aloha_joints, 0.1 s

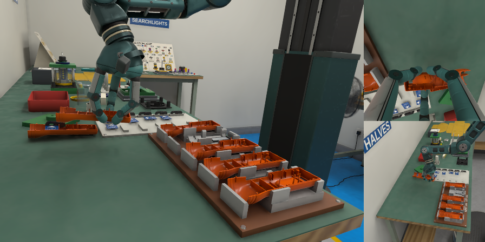R joints -5 24 61 24 -106 41, 488 76 73, 17 -2 -98, 81 -57 15, 36, tips 0 -14 153, 12 7 153, -43 25 153. Torso joints 839. Base. Camera 537 634 225, -35 -90 -27, -94 34 8
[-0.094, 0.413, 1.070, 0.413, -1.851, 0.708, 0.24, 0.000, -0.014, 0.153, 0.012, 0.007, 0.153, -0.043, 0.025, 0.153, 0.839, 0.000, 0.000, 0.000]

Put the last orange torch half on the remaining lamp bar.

[-0.138, 0.235, 1.397, 0.445, -1.975, 0.783, 0.14, 0.000, -0.012, 0.152, 0.010, 0.005, 0.152, -0.030, 0.017, 0.151, 0.839, 0.000, 0.000, 0.000]
